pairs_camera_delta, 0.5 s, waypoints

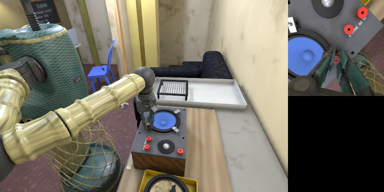R 17 123 743, 8 83 55, -99 15 -8, 15. Base. Camera 1551, -8 -83 -56

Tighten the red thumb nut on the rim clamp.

position x=+0 y=+0 z=+0 rotation rx=+1.7 ry=+16.6 rz=+11.2 grip=-15 | base forward=+0 left=+0 turn_left=+0.0
